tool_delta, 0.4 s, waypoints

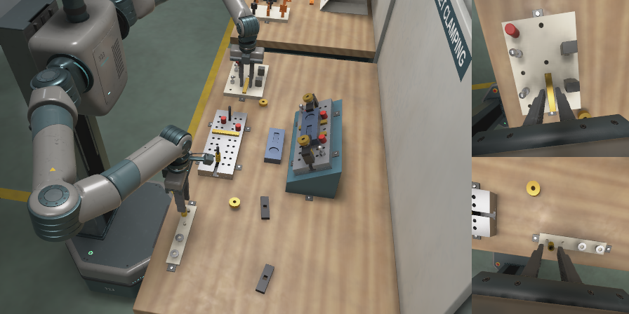R -150 1018 785, 0 100 0, -17 0 -99, 35. L 52 1053 1434, 0 100 0, 99 0 -16, 26. Base. Camera 1936, 1 72 69, 100 -1 0

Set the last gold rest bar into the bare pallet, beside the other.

R500500500 L500500500499500500474 B500500500
